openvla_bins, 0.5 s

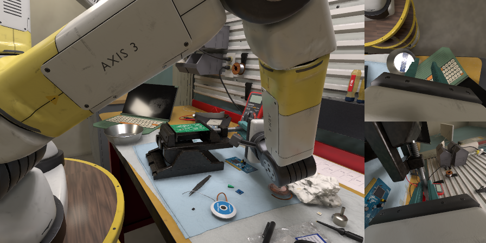R 191 21 664, -6 -24 97, 2 -97 -23, 17. L -284 -105 830, -23 95 22, -30 -28 91, 39. Camera 299, 3 -96 -29

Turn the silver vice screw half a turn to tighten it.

128 130 128 63 132 108 2 128 128 128 128 128 128 91
